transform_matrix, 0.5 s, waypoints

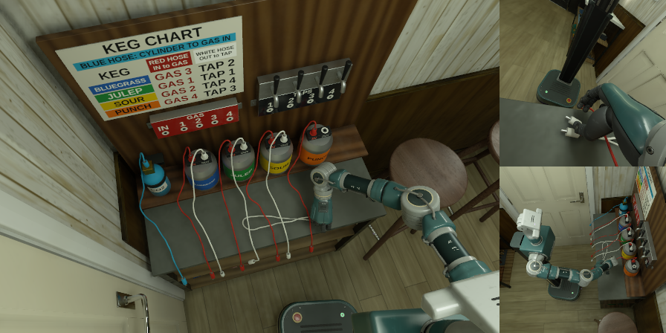R 445 40 801, -2 -14 -99, -99 15 0, 27, tips 15 26 124, 23 67 126, 6 67 125, -10 40 66, -21 39 60. Base. Camera 100 344 2057, 42 -2 -91, -5 -100 0
matrix: -0.146 -0.989 -0.022 0.445 -0.979 0.148 -0.139 0.040 0.141 0.002 -0.990 0.801; gripper: 0.027; thumb: 0.015 0.026 0.124; index: 0.023 0.067 0.126; middle: 0.006 0.067 0.125; ring: -0.010 0.040 0.066; little: -0.021 0.039 0.060
base: 0.000 0.000 0.000

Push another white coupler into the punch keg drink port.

matrix: -0.145 -0.989 -0.024 0.442 -0.982 0.147 -0.116 0.040 0.118 0.006 -0.993 0.783; thumb: 0.015 0.025 0.124; ring: -0.010 0.041 0.066; little: -0.021 0.040 0.060
